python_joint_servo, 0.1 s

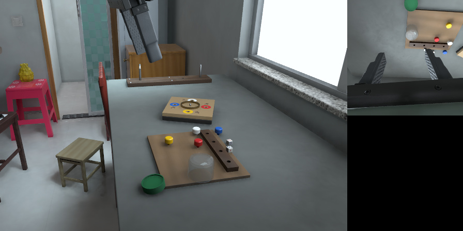R joints 26 -1 -6 119 7 46 -24, 415 -212 298, 29 -8 -95, 21 98 -2, 64. Torso joints 531. Base. Camera 187 -629 383, 52 76 -39, 83 -56 1
arm.servo_j([0.449, -0.025, -0.110, 2.074, 0.115, 0.798, -0.419])
arm.gripper.move(0.064)
torso.move(0.531)
base.move(0.000, 0.000, 0.000)

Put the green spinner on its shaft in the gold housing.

arm.servo_j([0.437, -0.047, -0.102, 2.201, 0.171, 0.570, -0.375])
